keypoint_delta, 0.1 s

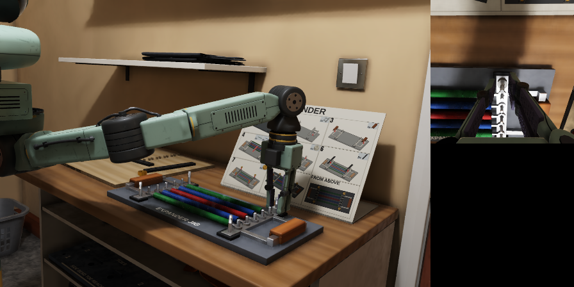R 165 307 899, 0 100 0, 76 0 -65, 25. Base. Camera 354, 1 19 98, 100 -5 0

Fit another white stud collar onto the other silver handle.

R500490500500500500500500500
